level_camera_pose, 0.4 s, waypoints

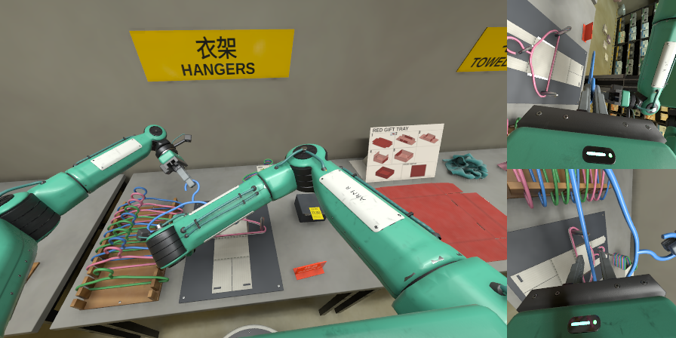R -199 557 312, -6 77 64, -9 -64 76, 30. L -215 467 428, 64 53 -56, 7 -77 -64, 6. Base. Camera 743, 0 68 73, 100 0 0
R450639328494577564491436576030 L446617357564553444507423436006 B500500500

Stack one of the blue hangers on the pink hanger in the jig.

R450639328494577564491436576000 L446617357564552444507423436000
